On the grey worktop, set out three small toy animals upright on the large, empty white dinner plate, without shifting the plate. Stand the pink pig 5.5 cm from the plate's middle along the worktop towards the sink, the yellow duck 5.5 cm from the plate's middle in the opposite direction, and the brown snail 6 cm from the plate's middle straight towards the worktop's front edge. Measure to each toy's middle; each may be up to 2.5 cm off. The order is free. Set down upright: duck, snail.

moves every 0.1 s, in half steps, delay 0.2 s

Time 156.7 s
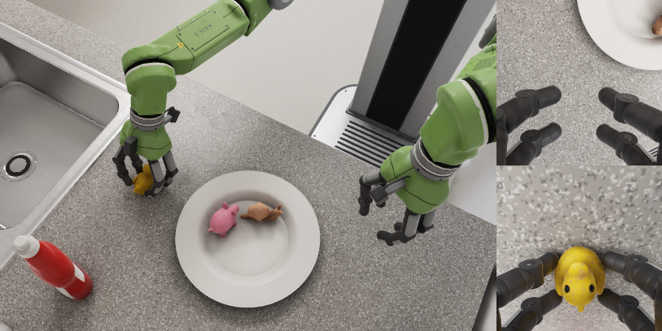C561 R448703351481593468586500448034t519476647i518526647m482524647r482477647e512644429 L553667316482598489452501587030t519523646i518477647m482477647r482524647e609632381

R506500506t500505498i500493498m500491497r500508498
R504490507m500492498
R503476505r500506499
R503460505t500504499i500496499m500496499r500503499
R505450504
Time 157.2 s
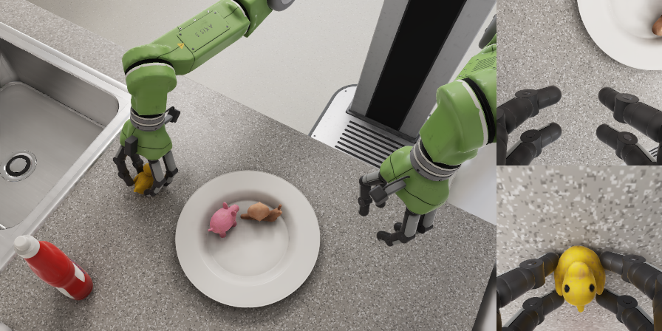C561 R448702351481593468586500448032t519477646i518525646m482522646r482479646e513645429 L553667316482598489452501588030t519523646i518477647m482477647r482524647e609632381

R506452506
R505458504i500495499m500495499r500504499
R505476504t499505499i500494499r500505499
Rm500494499
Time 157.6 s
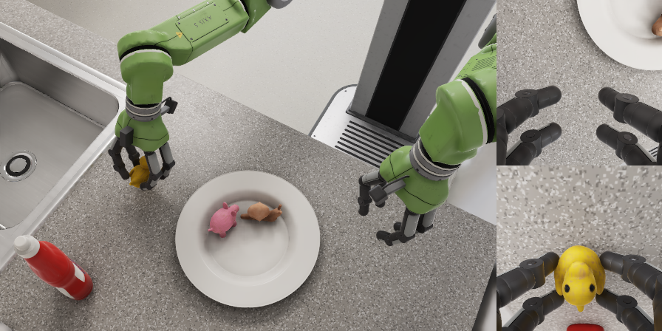C561 R448694351481593467586500448032t519477646i518525646m482522646r482478646e512643429 L553667316482598489452501588030t519523646i518477647m482477647r482524647e609632382

hold
Ri500493498
hold
hold
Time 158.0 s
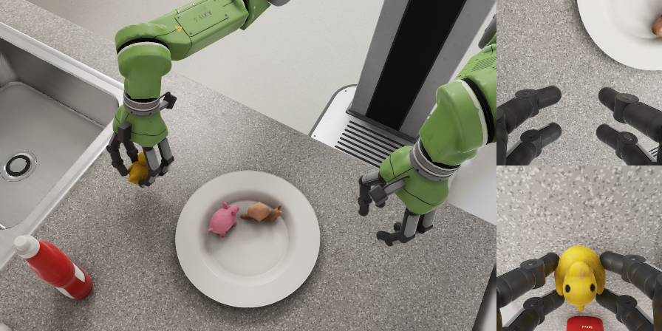C561 R448691351481593468586500448032t518477646i518525647m482522647r482479646e512641428 L553667316482598489452501588030t519523646i518477647m482477647r482524647e609632381

R507496507
hold
R507496507
hold
